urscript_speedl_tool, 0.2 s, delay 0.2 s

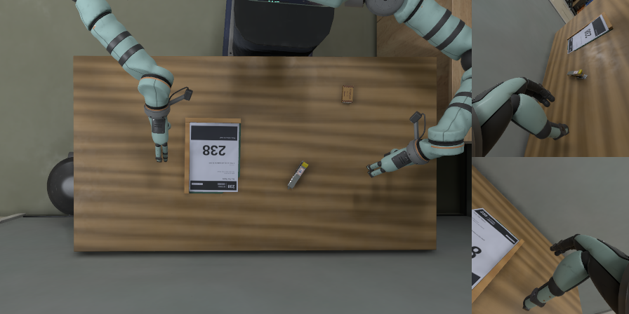R -175 1196 34, -2 97 -26, -7 -26 -96, 81, tips 13 -10 103, 18 89 104, 4 90 105. L 412 1161 -22, -8 100 -5, 81 9 58, 44, tips 12 -11 104, 18 -67 105, 3 -67 106. Base. Camera 1313, 2 100 -1, 100 -2 0

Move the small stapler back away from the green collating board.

halt
